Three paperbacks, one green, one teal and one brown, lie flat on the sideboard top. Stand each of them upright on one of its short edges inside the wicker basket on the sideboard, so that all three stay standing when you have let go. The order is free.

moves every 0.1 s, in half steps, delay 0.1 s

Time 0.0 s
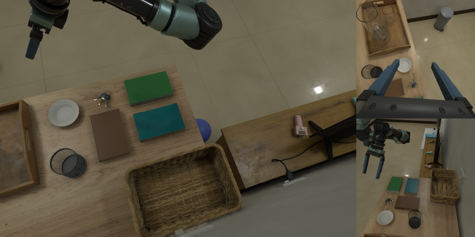C568 R418620346443582503502498600080e519605350

hold
R514502502502502505500
R539506506505504513500
R565512509507504519500
R582520511506504525500
R588530511504502529500
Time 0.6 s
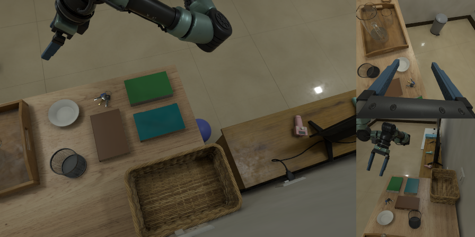C568 R428622347434575507505495600080e528614356

R586540510502498528500
R582550509499492524500
R577560506496488522500
R568570506494486517500e489612633
R557580506496484509500e464596625
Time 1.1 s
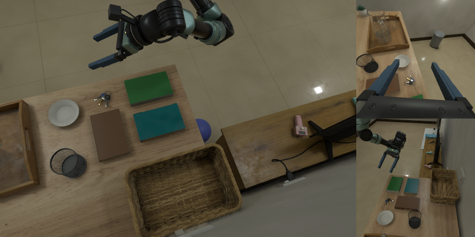C568 R451635349417556501499497600080e543646388

R547590505498482499500e455576612
R533600505500480491500
R522604504502480483500
R515604505504480478500
R508602506506482474500
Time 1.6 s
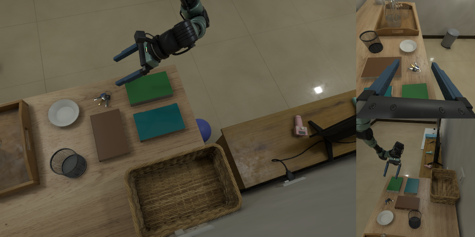C568 R461661351421559485481500598080e529667418

R501592507506486474500
R499574506506488478500e510492525
R498552504503490484500e503498512
R499530502503494490500e503498504
hold
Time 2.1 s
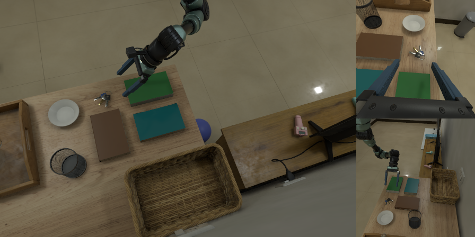C568 R461682352436574479469500595080e529666428

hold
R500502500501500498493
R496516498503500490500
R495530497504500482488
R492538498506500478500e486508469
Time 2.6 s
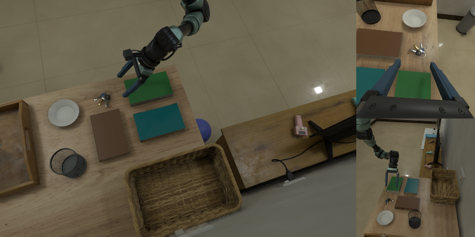C568 R460685352440578480469500595067e529666427

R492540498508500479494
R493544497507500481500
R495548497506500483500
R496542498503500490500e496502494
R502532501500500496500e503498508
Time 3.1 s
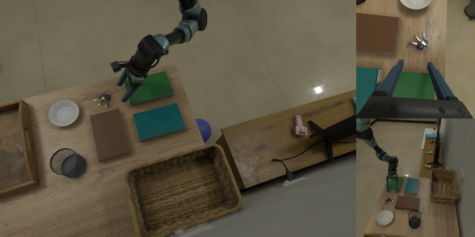C568 R458697351455588485469500595060e527668419

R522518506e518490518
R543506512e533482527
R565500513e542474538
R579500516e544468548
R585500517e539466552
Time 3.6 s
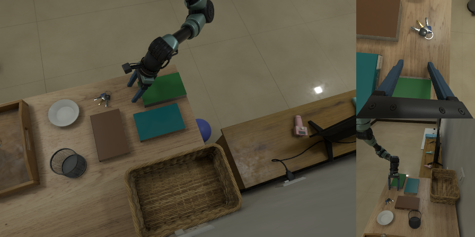C568 R470700354456588485469501595060e533664425

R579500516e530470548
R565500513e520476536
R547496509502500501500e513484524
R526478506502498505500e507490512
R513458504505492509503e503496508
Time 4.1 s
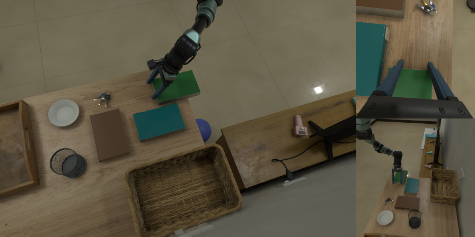C568 R487699357455588485469500595060e540657436

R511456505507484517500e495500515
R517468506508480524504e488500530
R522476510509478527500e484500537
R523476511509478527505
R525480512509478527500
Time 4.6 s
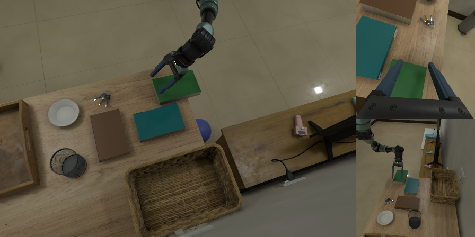C568 R492690360441579482454486588065e538656443

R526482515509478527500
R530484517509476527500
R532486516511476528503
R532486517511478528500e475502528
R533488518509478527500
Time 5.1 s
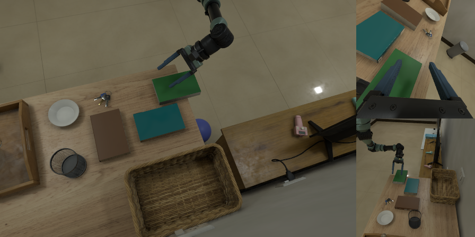C568 R500685364427563474442464574068e533655453

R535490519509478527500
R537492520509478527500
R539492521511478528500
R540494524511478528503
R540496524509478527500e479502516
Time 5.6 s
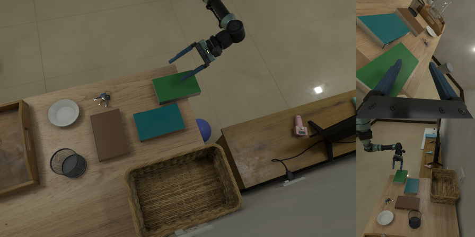C568 R510682370420546462441443556069e527654460

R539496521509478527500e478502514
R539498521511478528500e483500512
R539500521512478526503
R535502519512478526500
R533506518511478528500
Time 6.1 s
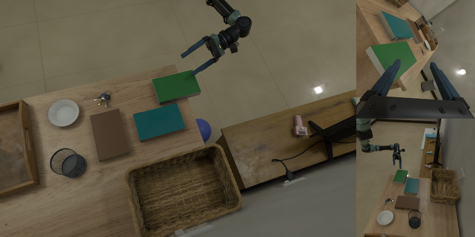C568 R521681376420529448448423537074e522654465

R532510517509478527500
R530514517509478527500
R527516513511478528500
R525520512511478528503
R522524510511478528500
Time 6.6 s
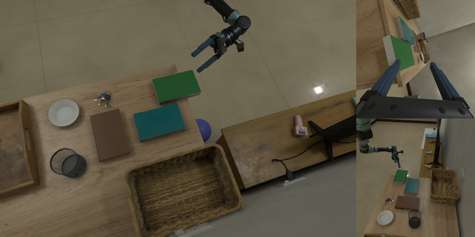C568 R529685380427514433464409519075e518655467

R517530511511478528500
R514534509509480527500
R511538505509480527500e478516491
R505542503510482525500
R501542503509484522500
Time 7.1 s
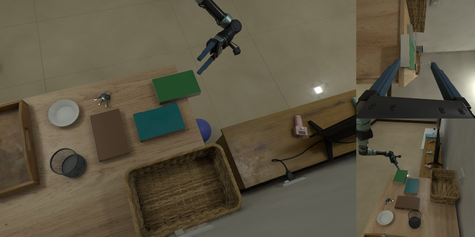C568 R533694383440503420488401505077e513658466

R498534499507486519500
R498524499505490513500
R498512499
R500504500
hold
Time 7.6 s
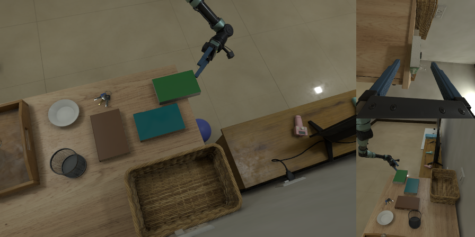C568 R533701383447500415500400500077e510660464

hold
R489500477500500500497
R480500455
R474500443500500500497
R471502440500500500489
R472500442e486516482
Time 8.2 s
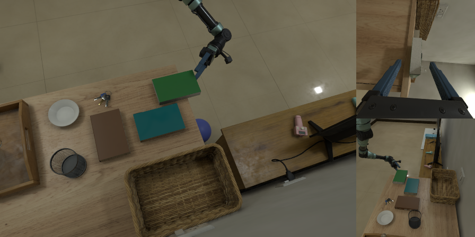C568 R529701374447500415500400500071e509662462

R476500453500500500493
R482500464
R484500477
R493500488
hold
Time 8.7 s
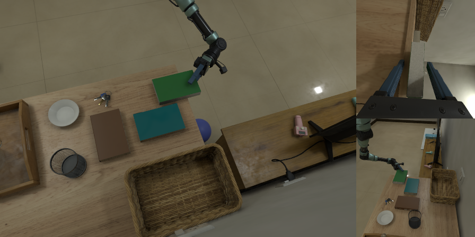C568 R523701362447499415500400501056e507665459

R500500500
R500500500501500498460
R500500500501500498460
R500500500500500500460
R500500500499500502460
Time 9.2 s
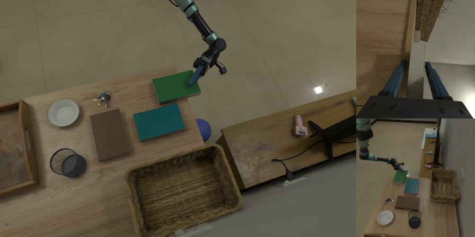C568 R523701362447500415499400500040e507665459

hold
hold
hold
hold
R496476498501500498500e508484520
R491450496500504496500e515474534
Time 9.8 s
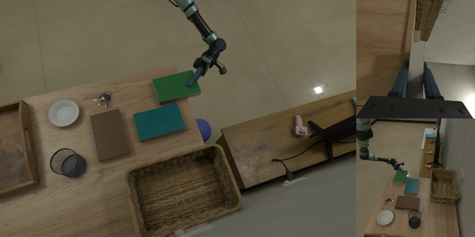C568 R523701362447500415500400500028e507665459

R473434482500514491500e521478526
R456428467499522484500e526484510
R448426455498522477500e533486500
R451428450500520473500e542490491
R458430444502518472500e549492481
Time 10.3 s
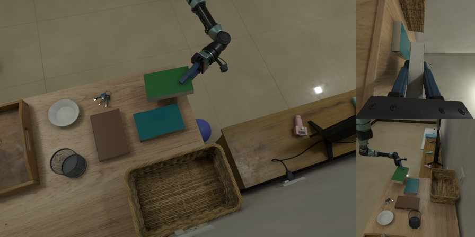C568 R513682354435511425483402501028e513659464

R464430441503514470500e560494469
R472432433504510469500e567492457
R480436430504504469500e574488443
R487438427504500469500e580480430
R495440424505496467500e584470418
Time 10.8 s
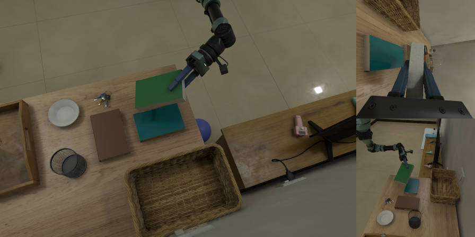C568 R505664336435535433453412499028e532656454

R501444420505494467500
R505448420504492469500
R508452419502490468500
R509456418503488466500
R506462414505488467500
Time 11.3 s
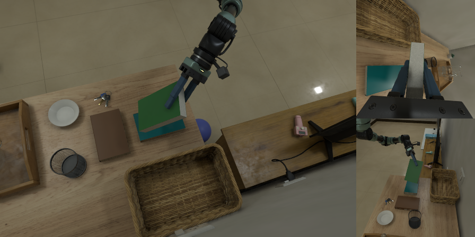C568 R504650314454558432427432492028e554642427

R505464411505488467500
R506470410505488467500
R504474409505490467500
R503478406505490467500
R502482403506488465500
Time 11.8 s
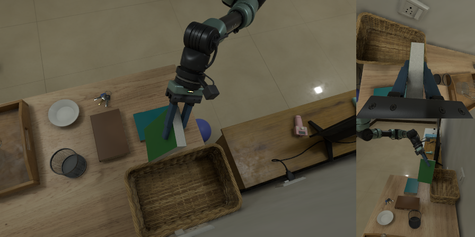C568 R504641289482572433410460482028e559621393

R500488400506488465500
R498492399506490465500
R499496406506492470500
R500498418504492473500
R501498438503492479500
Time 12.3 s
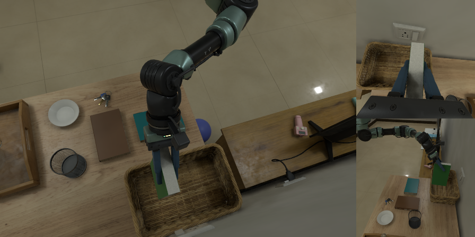C568 R502639263510577437404490472028e542604364

R503498457502494483500
R508500479
hold
R506498501
hold
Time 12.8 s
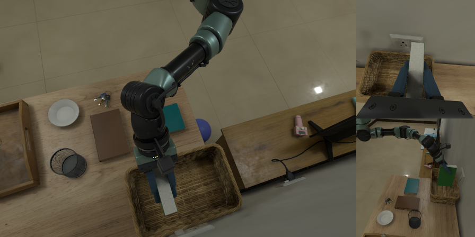C568 R502639255519576438405500469028e531600356

hold
hold
hold
R504500500
hold
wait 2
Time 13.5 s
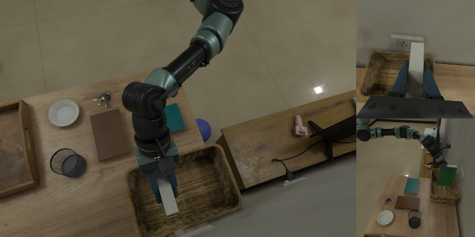C568 R502640255520576438405500469028e531600356

R500528500
R501560498
R501580498
R500586500
R500578500
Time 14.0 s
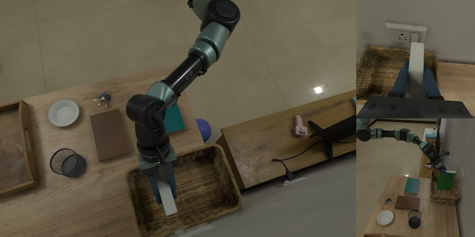C568 R502654254520576438405500469028e531606357

R500564500
R499548502
R499534502
R499524502
R499518502
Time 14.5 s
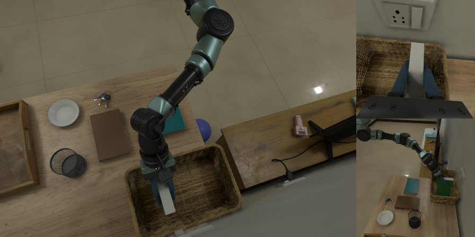C568 R503669254520576438405500469028e530615357

R500510500
hold
hold
R500500500
hold
hold
hold
R500498500500500500500
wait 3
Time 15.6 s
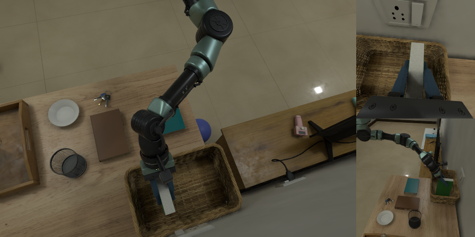C568 R502670254520577439405500469028e530615357

R500500500500500500520
hold
hold
hold
R498496504
R494474517
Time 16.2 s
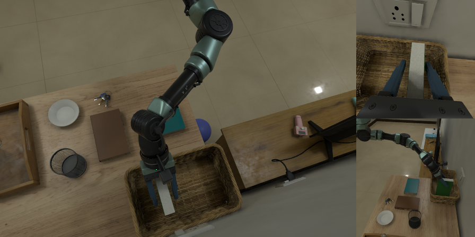C568 R503670254520577439405500469048e530615357

R491452531
R489436541500504500500
R486434547500510500504
R487464545502520501500
R487494540504532502503
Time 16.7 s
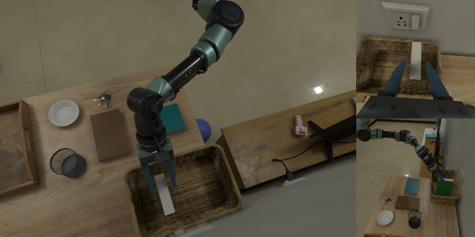C568 R500657263517576438404500473052e537610361

R488510539504536502500
R488512539504536502503
R486512538501536503500
R484512537501536503504
R484514537502536501500
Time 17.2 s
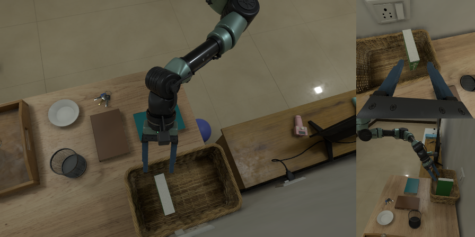C568 R496658274496578437400498505058e548612371

R484516537502536501503
R484518539501536503500
R482518538501536503504
R481520535499536502500
R480522537499536502504
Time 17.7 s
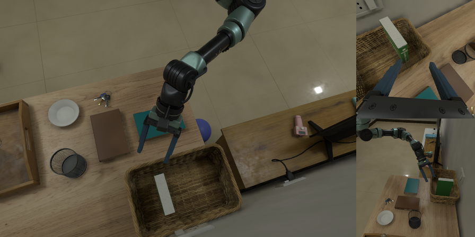C568 R491662285474578443408497539069e554615381

R479524539499536502500
R479526539499536502504
R476530540499536502500
R475532541499536502503
R476534544498536499500
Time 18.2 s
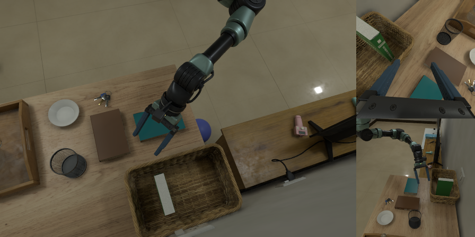C568 R485669295454577455426496568077e556619387

R475538548498536499500
R471542550497536501500
R473544551497534501500
R474542550497532501500
R476540546497528501500
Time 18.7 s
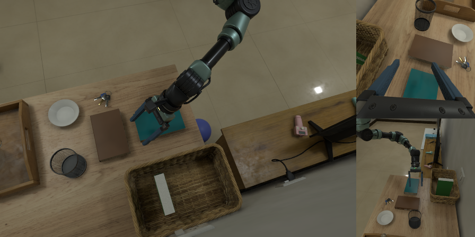C568 R478680309441575471453498588080e556627391

R481532535497522501500
R487522523497514501500
R494512513500506500500
hold
hold
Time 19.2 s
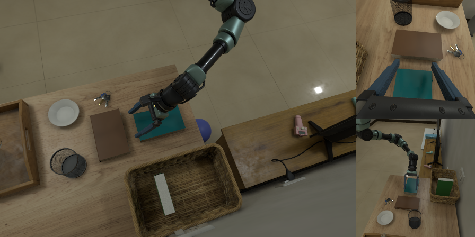C568 R473688317436574480469500595080e555631393

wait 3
R499500497
hold
hold
R499502502501500498494
R496510500502500492500
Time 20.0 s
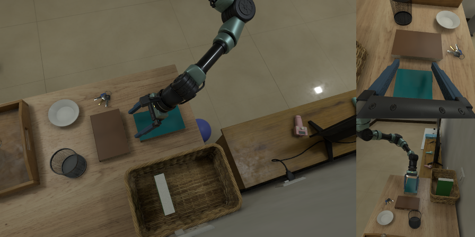C568 R473688317437575480469500595080e555631392

R492518498505500485486
R488524497506500478500
R488528497507500477480
R490532497508500479500
R494536499506500483500
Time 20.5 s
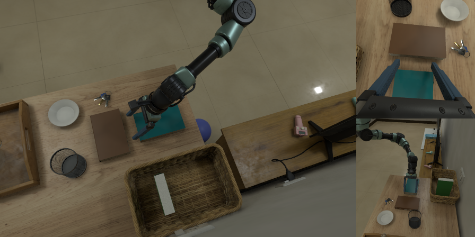C568 R471693316448584484469500595071e552627383

R496536500503500490500
R502532501
R520518505
R542506514
R566500521
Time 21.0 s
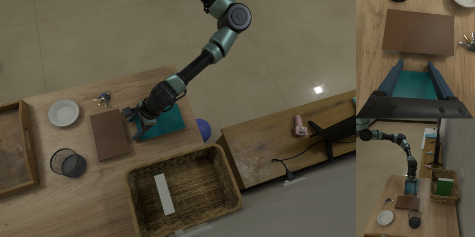C568 R471701316455588486469500595060e549627380

R582500524
R584500525
R578502527
R561502521
R545496513
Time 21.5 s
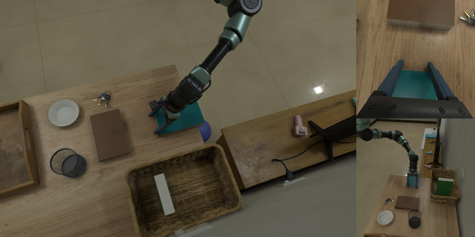C568 R492701323455588486469500595060e558625394

R524478505502494501500
R512458499505488504503
R510460498506480510500e507496519
R512472497508474515500
R517478497512470517500
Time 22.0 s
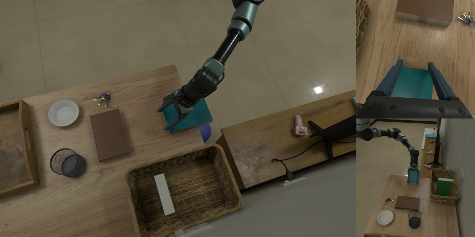C568 R499694325453587484461496592063e561622400

R521480499512468517500
R521480503509470518500
R522482506508472520503
R523484507510472520500
R525486508509470522500
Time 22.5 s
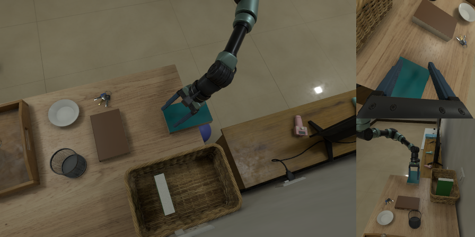C568 R504689325444580477439479576066e563624410

R529486509507472521500
R530488512507472521500
R531490513507472523500
R532490516507474523503
R534490517507474523500
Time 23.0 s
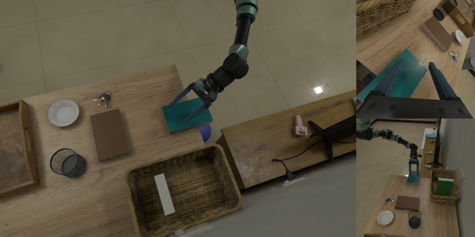C568 R512685328436569466427459555066e562628423

R535492519507474523500
R537494520506474525500
R539496521505476527500
R538496523505476527500
R540498524506474525503
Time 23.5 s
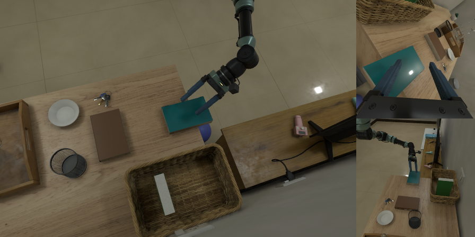C568 R523683333431555453428439534069e558634437

R539500525505476527500
R538502523503476526504
R536504522503476526500
R533506523502476528500
R531510524502476528500
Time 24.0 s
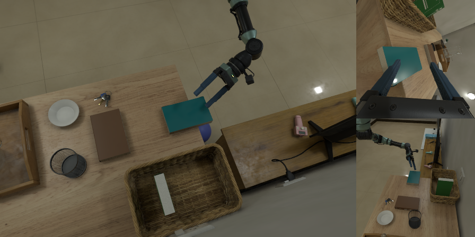C568 R533683340432540438440421515074e550640448

R527512522502478528500
R525516521502478528500
R524520520502478528503
R520524519501478530500
R515528519499478529500
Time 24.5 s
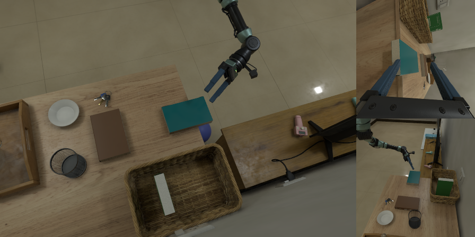C568 R541687346439523424462407502077e541647454

R511532519499478529500
R507538519499480529500
R504540515498482528500
R498538513498484523500
R496532509498488517500
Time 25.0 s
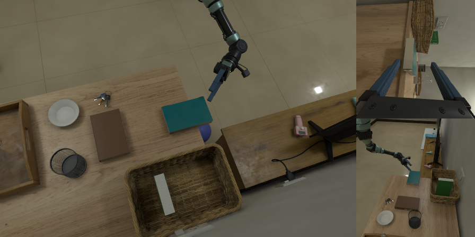C568 R544696351452506413490401499077e530656456

R497522507498492513500
R498512504499496506500
R500506500499498502500
hold
hold
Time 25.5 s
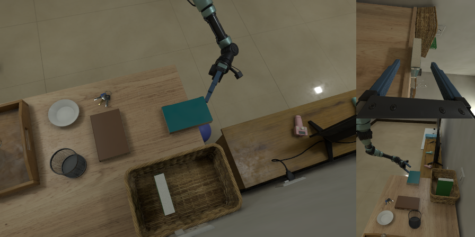C568 R543701353458500409500400500077e525659454

R489500477500500500497
R478500454
R471500440
R472500438501500498489
R474500443e496516471
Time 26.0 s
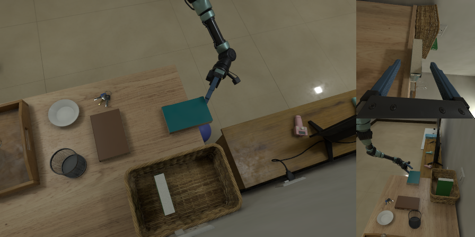C568 R539702344458500409500400500074e525661451

R477500451502500501493e494514475
R481500462
R486500473500500500500
R495500487
hold
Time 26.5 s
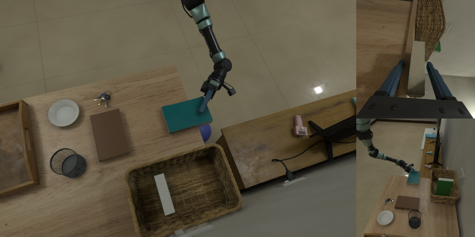C568 R533701332457500410500400500055e525664445

hold
R499500502500500500460
R500500500500500500460
R500500500500500500460
R500500500500500500467
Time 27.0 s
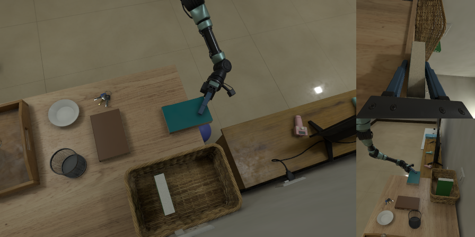C568 R533701331457500410500400500033e525664444

hold
hold
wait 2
R496478500502502496500
R490454497502504492500
R476448495499510484500
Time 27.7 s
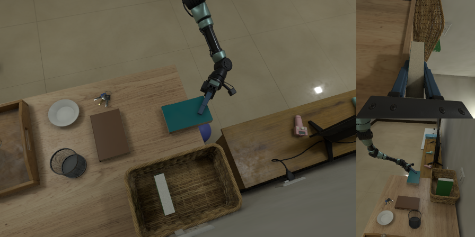C568 R533698331456502410497400499028e525664446

R461456492497516474500
R458460491497518470500
R459460489497516470500
R461460488497516470500
R463460489498516468500
